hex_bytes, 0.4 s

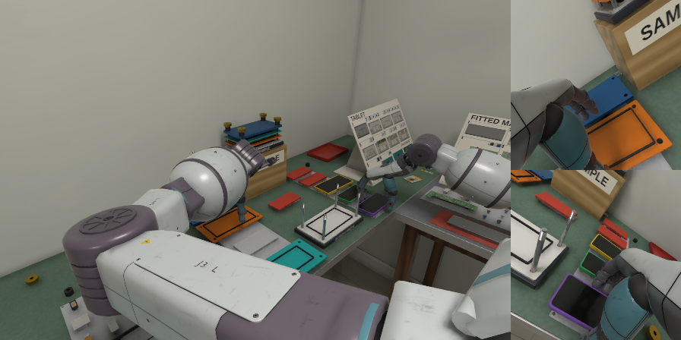R 415 588 932, 1 100 -1, -66 1 75, 78, tips 21 9 153, 34 107 155, 9 107 155. L -96 548 839, 0 100 1, 66 1 -75, 98, tips 21 1 154, 34 -117 155, 9 -117 154. Base. Camera 1466, -1 44 90, 100 3 0

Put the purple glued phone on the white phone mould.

8007FF7F88028017E478E7FF87580080079B8008017917FE8008008008008008002E2800800800800800800800800800800800800
